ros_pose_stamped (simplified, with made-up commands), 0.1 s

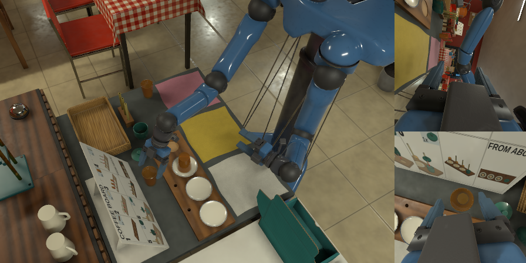R 749 84 902, 45 21 -87, 42 -91 0, 85. L 394 182 1010, 34 -94 -1, 0 0 100, 75. Base. Camera 949 785 2130, -30 -51 -81, -88 47 3
right_pose: {position: {x: 0.7492, y: 0.0840, z: 0.9023}, orientation: {x: -0.943, y: -0.211, z: -0.252, w: 0.054}}
right_gripper: {position: 0.0847}
left_pose: {position: {x: 0.3943, y: 0.1822, z: 1.0098}, orientation: {x: 0.698, y: 0.125, z: 0.122, w: 0.694}}
left_gripper: {position: 0.0752}
base: {forward: 0.0000, left: 0.0000, turn_left: 0.000}

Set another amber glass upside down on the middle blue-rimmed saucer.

right_pose: {position: {x: 0.7534, y: 0.0847, z: 0.8869}, orientation: {x: -0.943, y: -0.211, z: -0.253, w: 0.054}}
left_pose: {position: {x: 0.3943, y: 0.1821, z: 1.0098}, orientation: {x: 0.698, y: 0.125, z: 0.122, w: 0.694}}
base: {forward: -0.0001, left: 0.0000, turn_left: 0.000}
